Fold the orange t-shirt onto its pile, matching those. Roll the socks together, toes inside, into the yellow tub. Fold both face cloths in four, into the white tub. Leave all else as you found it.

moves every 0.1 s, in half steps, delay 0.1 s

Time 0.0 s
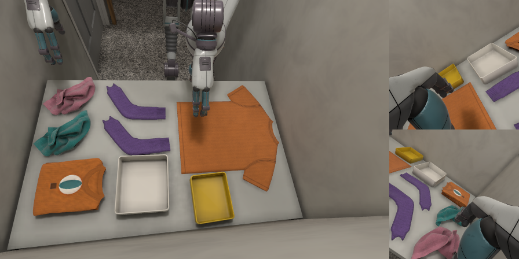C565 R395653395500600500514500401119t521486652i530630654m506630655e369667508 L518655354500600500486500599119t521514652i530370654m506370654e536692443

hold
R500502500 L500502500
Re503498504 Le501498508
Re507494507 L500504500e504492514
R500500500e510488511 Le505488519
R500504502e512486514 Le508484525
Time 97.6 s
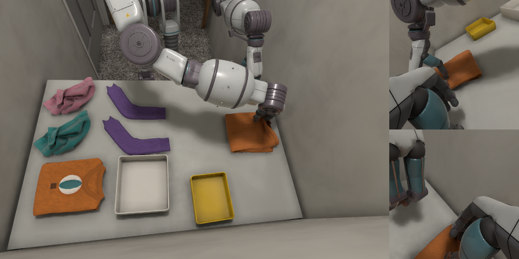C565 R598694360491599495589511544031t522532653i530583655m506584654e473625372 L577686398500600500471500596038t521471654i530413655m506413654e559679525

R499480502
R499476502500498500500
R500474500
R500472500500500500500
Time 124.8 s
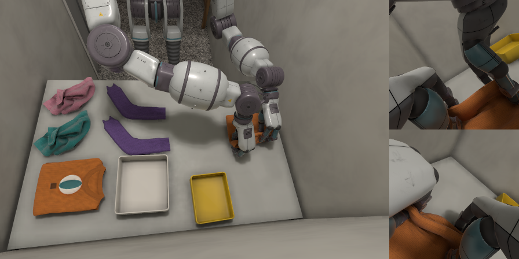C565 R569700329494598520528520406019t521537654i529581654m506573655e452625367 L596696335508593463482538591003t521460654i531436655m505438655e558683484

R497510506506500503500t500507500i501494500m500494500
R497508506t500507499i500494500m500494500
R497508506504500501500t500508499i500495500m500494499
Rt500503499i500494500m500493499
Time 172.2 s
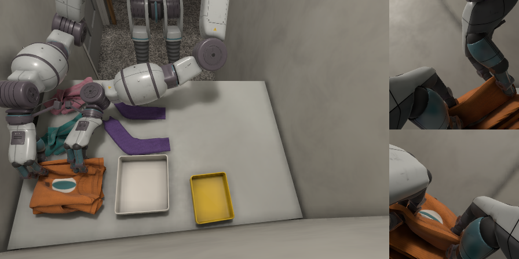C565 R393688290503594466507466406001t522544654i532565655m506565655e384678442 L422688295498570428502572570002t522459654i531435655m505438655e530648395

R500498498506500501500t500488499i498519499m500518499 L500496498506500499500t499510499i499480499m501482499
R500496498506500499500t500482500i499521500m500515499 L500496498506500499500t499515500i499481500m500479500e503490492
R500496500508500499500t499481501i500519500m500516500 L500496500508500499500t499517501i499481499m500485499
R500494498510500501500t500492500i500508500m500509500 L500492498510500500500t500508500i500492499m500491499
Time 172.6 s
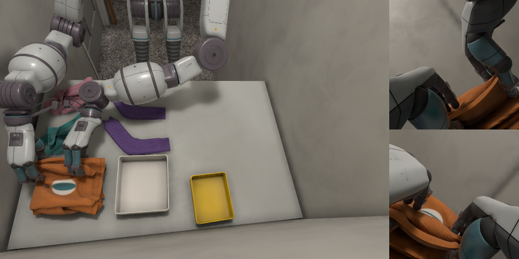C565 R393687290502595470508470405026t522535653i530582654m506581654e383677439 L422687295498573431502569573026t522466653i530419655m506420655e530647394

R500494498512500502500i500501500m500505500 L498494498510500501500t500502500i500497500m500496500
R501494496510500501500t500501500m500501500 L500494498510500501500t500499500
R501494496510500500500 L500494498510500500500
R500496498508500499500 L500494498508500499500
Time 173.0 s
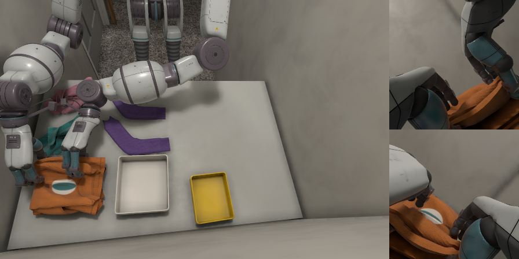C565 R393686290502597478508477403042t521527653i530589655m506589654e382675435 L422686295498578437502563578042t521473653i530411655m506411655e531646393

R500494498506500501500 L498494498506500499500
R500498500506500501500 L500498498506500501500
R500496498 L500496498504500501500
R500498498502500500500
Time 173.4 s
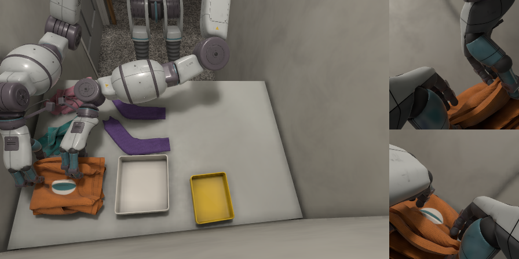C565 R393685290502598482508482402042t521527653i530589655m506589654e381674432 L422685294498581441502559581042t521473653i530411655m506411655e531645392

hold
hold
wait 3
R500496500 L504496501502500500500
R500492498502500500500 L506490501
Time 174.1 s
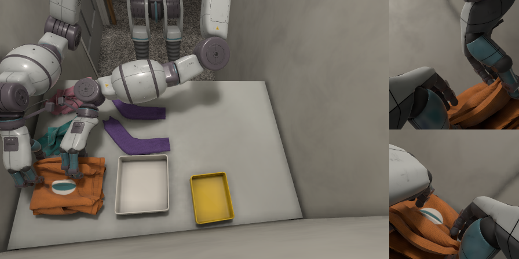C565 R393685290501598483508483402042t521527653i530589655m506589654e381674431 L422685294498581441502559581042t521473653i530411655m506411655e531645392

R502488498 L510484501504502499500
R502486498502500500500 L512484502506502499500e518488491
R502484498504500501500 L516480502506502499500e522486489
R503480496 L516478502506502501500e524486491
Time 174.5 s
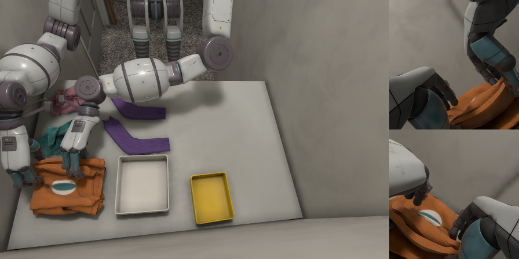C565 R393683289501599484508484402042t521527653i530589655m506589654e381673430 L425682295498583444503556583042t521473653i530411655m506411655e534643391

R505478495504500501500 L518472503508502501500
R505476495504500501500 L520470503510502500500
R503476496504500501500 L520472503508502499500
R502478498504500501500 L518474503508502499500
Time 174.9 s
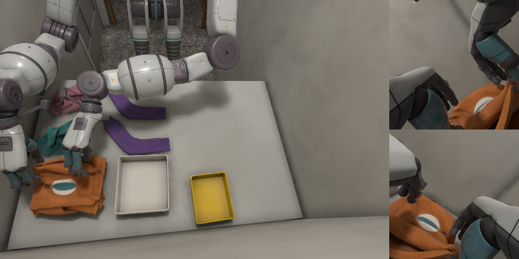C565 R394678289501599487508487401042t521527653i530589655m506589654e381672426 L428677296498586448504552586042t521473653i530411655m506411655e539640389

R502482498504500499500e507496483 L514478504
R503484496 L514480502506500499500
R503488496502500500500 L512486502
R502490498 L508486499504500501500
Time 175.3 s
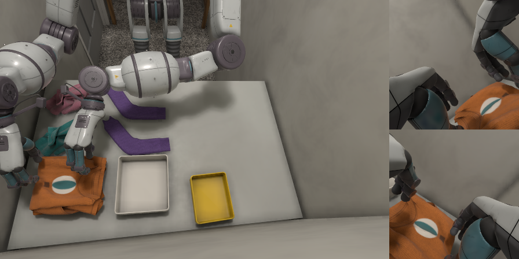C565 R395675288501599489508489401042t521527653i530589655m506589654e381671423 L431673296497588452505548587042t521473653i530411655m506411655e542639388

R500494498502500500500
hold
hold
L500500500
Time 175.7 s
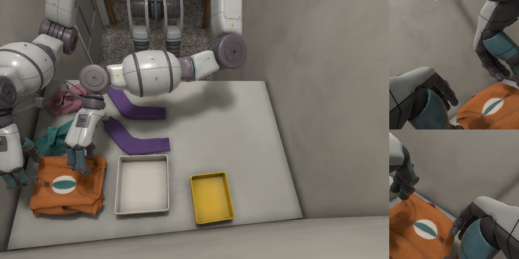C565 R395674288501599490508490401042t521527653i530589655m506589654e381670421 L432671296497588453505547588042t521473653i530411655m506411655e543638388

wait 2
L502500500
L506502503502500500500
L509504505504500503500
L515506508506498503500e512512512
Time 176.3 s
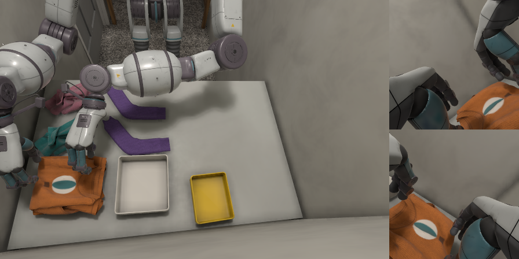C565 R395674288501599490508490401042t521527653i530589655m506589654e381670421 L433671297497589454505547588042t521473653i530411655m506411655e544638388

L523510510509498505500e515522519
L531512511511498506500e518528525
L538514514513496506500e524532532
L542512516513496508500e525534536
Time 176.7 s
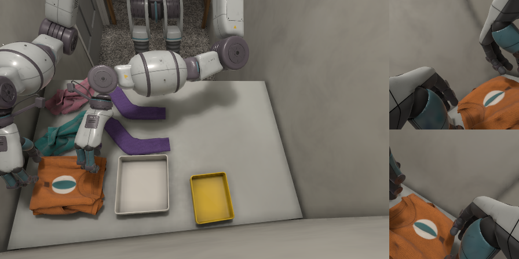C565 R395674288501599490508490401042t521527653i530589655m506589654e381670421 L438674299494591460502540592042t521473653i530411655m506411655e547642392

L552514520515496508500e530538543
L559518523515496508500e533542549
L567516524515494508500e534544556
L575518525517494511500e537544562
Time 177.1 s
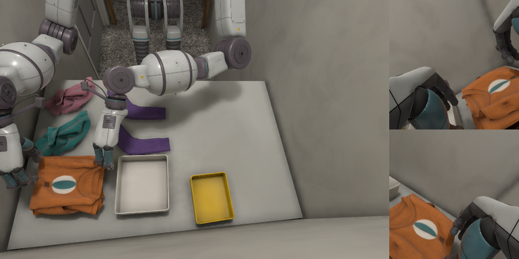C565 R395674288501599490508490401042t521527653i530589655m506589654e381670421 L448676304490595469497531595042t521473653i530411655m506411655e553649400

L583518529517494511500e540544567
L592518532517494511500e542544573
L600520535515496508500e543544579
L607516538515496508500e544540584
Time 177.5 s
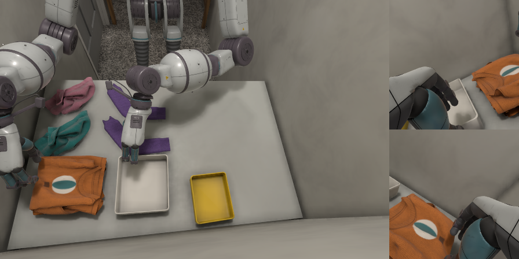C565 R395674288501599490508490401042t521527653i530589655m506589654e381670421 L466680310483597480491519598042t521473653i530411655m506411655e561658414

L613514543513496508500e545536588
L618514548511494506500e547532592
L621512553512496504500e546526594
L623508557510496503500e546520596
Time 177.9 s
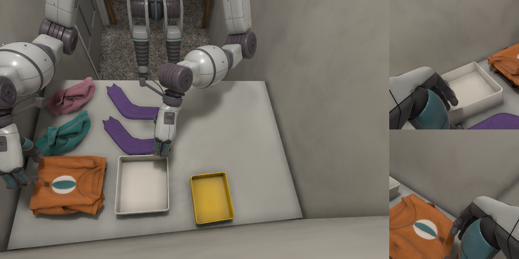C565 R395674288501599490508490401042t521527653i530589655m506589654e381670421 L489683320479597488488510599042t521473653i530411655m506411655e571666432

L627504560508498501500e546516598
L626504563506498499500e546512598
L624496563504496499500e542506595
R500498500 L622492563503494496500e541500593
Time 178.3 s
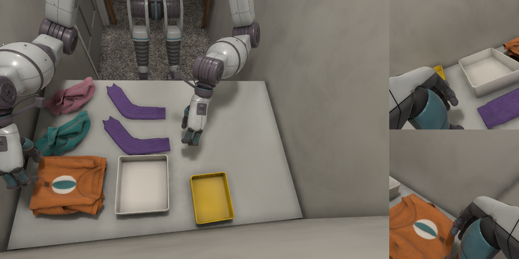C565 R395674288501599490508490401042t521527653i530589655m506589654e381670422 L512684331478597492487505599042t521473653i530411655m506411655e581670453

L618490562503496494500e537496591
L614490564501496492500e534492586
L608486563501496490500e532488582
L600482562502498488500e531486577
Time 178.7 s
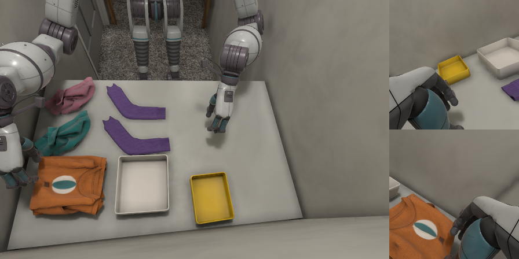C565 R395674288501599490508490401042t521527653i530589655m506589654e381670421 L539681345482598492483505598042t521473653i530411655m506411655e589669472

L592478558500498488500e530482571
L582478557500498488500e528480567
R502500500 L502498500500500500500
hold
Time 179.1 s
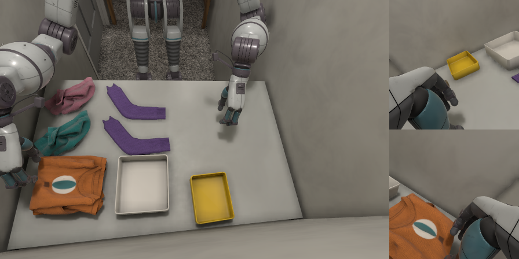C565 R395674288501599490508490401042t521527653i530589655m506589654e381670422 L548679351485599492483505598042t521473653i530411655m506411655e592667482

hold
L504500501
hold
L502500500e492506501
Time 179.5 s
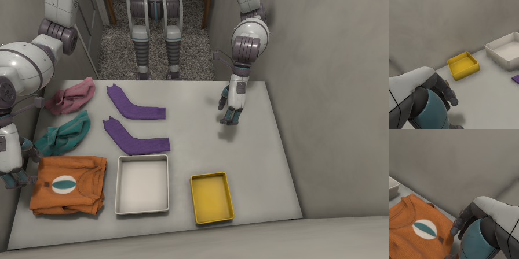C565 R395674288501599490508490401042t521527653i530589655m506589654e381670421 L548679351485599492483506598042t521473653i530411655m506411655e593667482

Le479514503
Le469520503
Le467520503
hold
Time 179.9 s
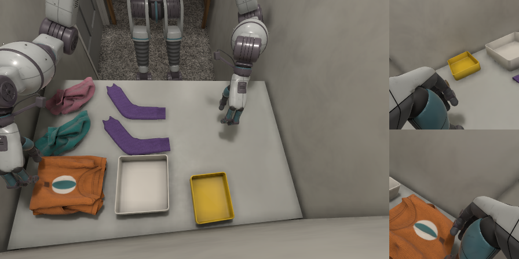C565 R395673288501599490508490401042t521527653i530589655m506589654e381670421 L549679352485598492483506598042t521473653i530411655m506411655e589669482

L498500500
hold
hold
hold
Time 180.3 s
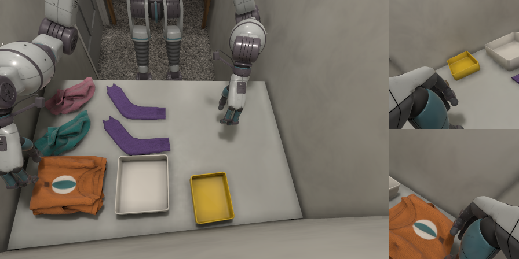C565 R395674288501599490508490401042t521527653i530589655m506589654e381670421 L549679351485599492483506598042t521473653i530411655m506411655e587671482

Le472516500
Le443530500
Le427536499
Le428532497
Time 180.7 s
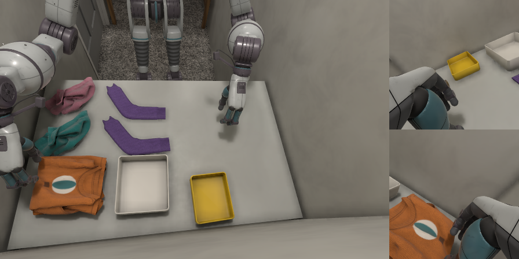C565 R395674288501599490508490401042t521527653i530589655m506589654e381670421 L549679351485598492483506598042t521473653i530411655m506411655e581674482

Le428530495
L500502502e428528493
Le427526491
L498500500e433520490
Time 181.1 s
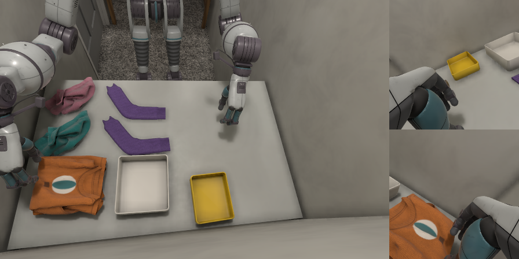C565 R395674288501599490508490401042t521527653i530589655m506589654e381670422 L549679352485598492483506598042t521473653i530411655m506411655e566680482

Le459512492
hold
hold
hold
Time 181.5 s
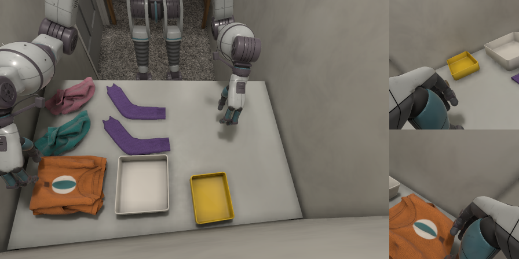C565 R395674288501599490508490401042t521527653i530589655m506589654e381670421 L549679352485599492483506598042t521473653i530411655m506411655e557683481

hold
R502502500
R508500499
R518500499502500500500
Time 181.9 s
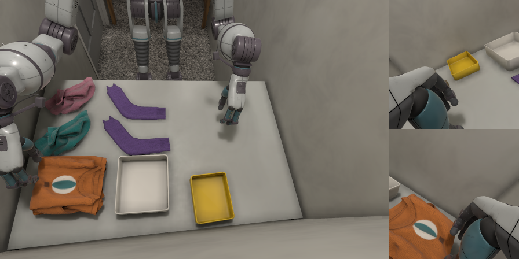C565 R395674288501599490508490401042t521527653i530589655m506589654e381670421 L549679351485599491483506598042t521473653i530411655m506411655e558683480

R524500500504500501500
R524500500504500501500
R524500500504500501500
R526500502504500499500
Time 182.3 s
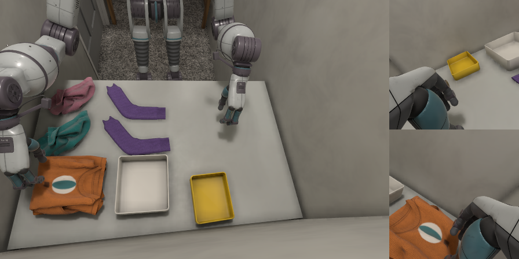C565 R399673288501600492508492401042t521527653i530589655m506589654e383670420 L549679351485599491483506598042t521473653i530411655m506411655e558683480

R528500500506498499500
R528500500506498501500
R528502500506500501500
R530502501506500501500
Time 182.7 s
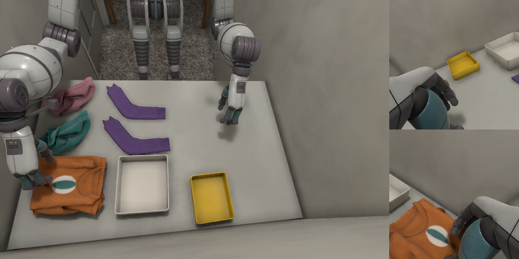C565 R406674288501600496509496400042t521527653i530589655m506589654e385670417 L549679351485599491483506598042t521473653i530411655m506411655e558683480

R532502501506500501500
R534500501506500501500
R534504501508500501500
R532502501508500501500
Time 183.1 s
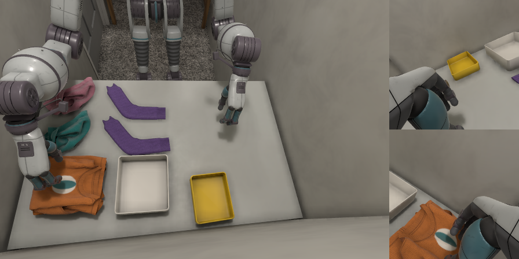C565 R411674289500600499509499400042t521527653i530589655m506589654e389669415 L549679351485599492483506598042t521473653i530411655m506411655e558683480

R532504501508498499500
R532504503510498500500
R532504501510500501500
R530504501510500501500
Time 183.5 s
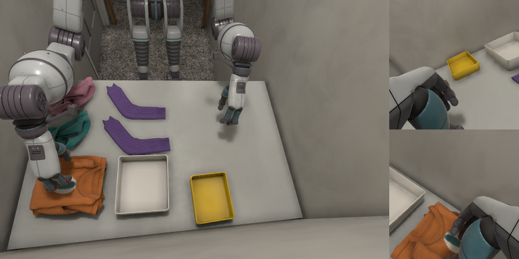C565 R419675289500600507509507401042t521527653i530589655m506589654e392669411 L549679351485599492483506598042t521473653i530411655m506411655e558683480

R528508502510500501500
R524508502508500499500
R522518501506498499500
R518530503
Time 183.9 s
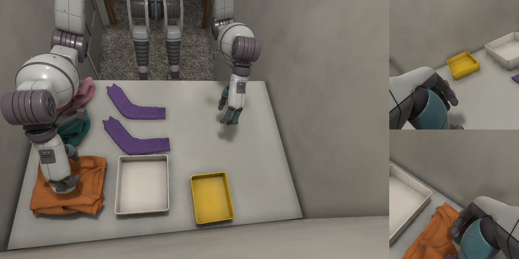C565 R424676290500599513509513401042t521527653i530589655m506589654e396668408 L549679351485599492483506598042t521473653i530411655m506411655e558683480

R515544506502500500500
R513550508
R508538511
R502522516
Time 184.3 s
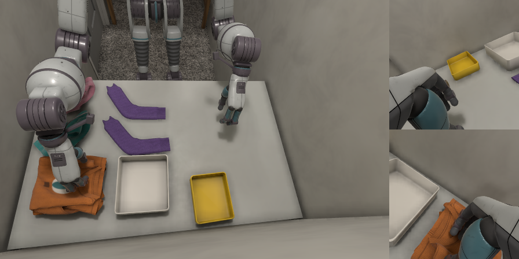C565 R427685291499599514510514402042t521527653i530589655m506589654e398669410 L549679352485599492483506598042t521473653i530411655m506411655e558683480

R496510530
R494504542
R493502547
R493500545
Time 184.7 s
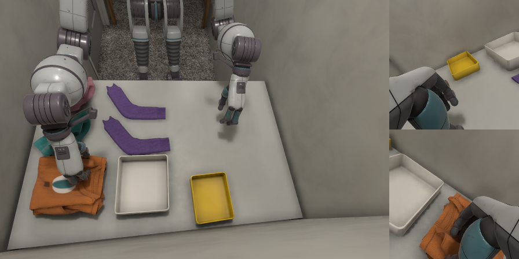C565 R427687296499599514510514401042t521527653i530589655m506589654e396672416 L549679351485599492483506598042t521473653i530411655m506411655e558683480

R493502545
R493502544
R494500538
R496500530
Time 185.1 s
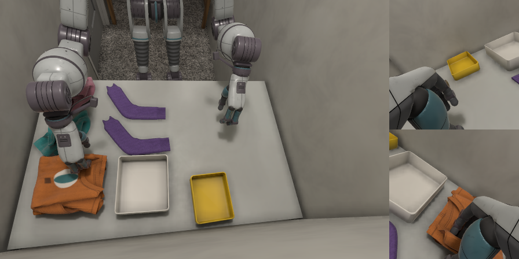C565 R425687307499599514510514401042t521527653i530589655m506589654e394675424 L549679351485599491483506598042t521473653i530411655m506411655e558683480

R497496520
R498494516
R498490512
R499486510
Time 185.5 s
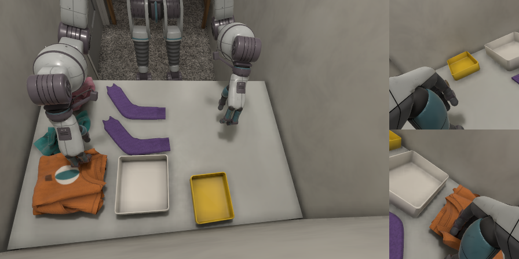C565 R425686311499599514510514401042t521527653i530589655m506589654e392676428 L549679351485599491483506598042t521473653i530411655m506411655e558683480

R499480506
R499476506
R499476504
R499476504
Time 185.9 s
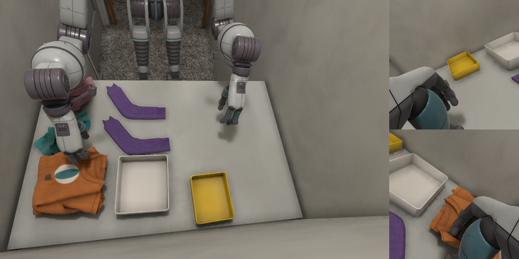C565 R424682313499599514510514401042t521527653i530589655m506589654e392676427 L549679351485599491483506598042t521473653i530411655m506411655e558683480

R500476502
R500476502
R500478500
R500478500
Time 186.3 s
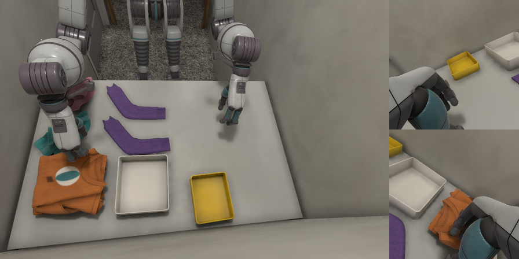C565 R424677313499599514510514401042t521527653i530589655m506589654e392675426 L549679351485599491483506598042t521473653i530411655m506411655e558683480

R500486500
R500494500
hold
hold
R503500490
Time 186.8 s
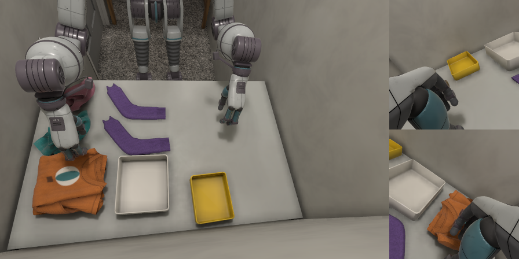C565 R424675313499599514510514401042t521527653i530589655m506589654e391675424 L549679351485599492483506598042t521473653i530411655m506411655e558683480

R505500483
R506500475502500500500
R506500473
R509500469502500500500
